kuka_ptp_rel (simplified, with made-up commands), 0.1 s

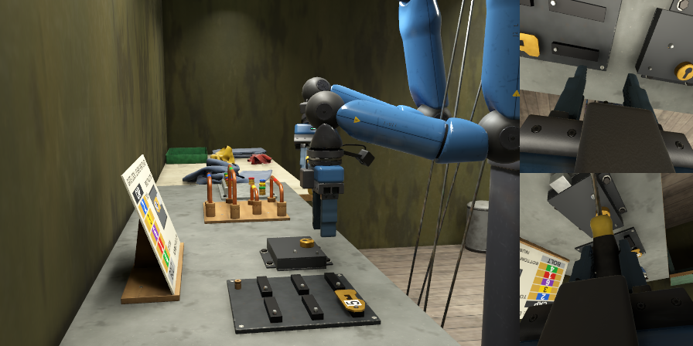R joints -1 -18 129 29 -98 116, 349 -101 177, 16 49 -86, -95 30 0, 32. L joints -18 -6 112 0 -105 18, 378 117 108, 0 -1 -100, 0 -100 1, 49. Torso joints 845. Base. Camera 625 1065 356, -13 -98 -14, -99 13 -1

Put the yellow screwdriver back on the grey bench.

R: PTP_REL {A1 -1.22, A2 1.55, A3 -1.56, A4 -3.81, A5 -3.56, A6 -6.38}
R: GRIP(22.5)
L: PTP_REL {A1 0.05, A2 0.04, A3 -0.07, A4 0.02, A5 0.01, A6 -0.05}
